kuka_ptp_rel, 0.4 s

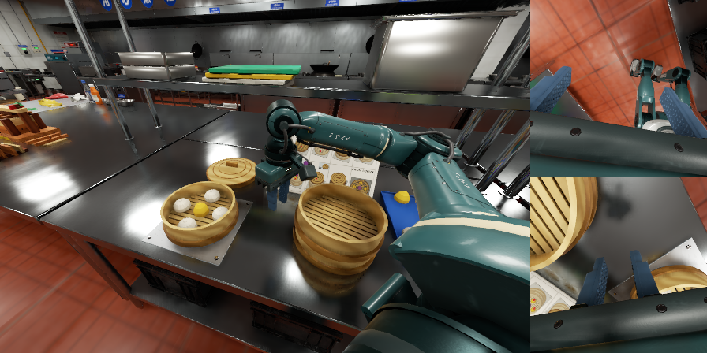R joints 86 62 -71 120 -84 104 44, 383 -259 972, 0 0 -100, -24 97 0, 30. L joints -4 135 19 85 136 -103 10, 372 403 1208, 0 0 -100, 0 -100 0, 110. Torso joints 337. Base. Head -32 34. Camera 104 -47 1284, 70 -44 -56, -53 -85 0

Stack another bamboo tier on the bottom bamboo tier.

R: PTP_REL {A1 -0.97, A2 15.09, A3 2.95, A4 10.88, A5 4.10, A6 -1.06, A7 5.12}
L: PTP_REL {A1 -0.06, A2 0.01, A3 0.00, A4 -0.05, A5 0.00, A6 0.01, A7 -0.03}
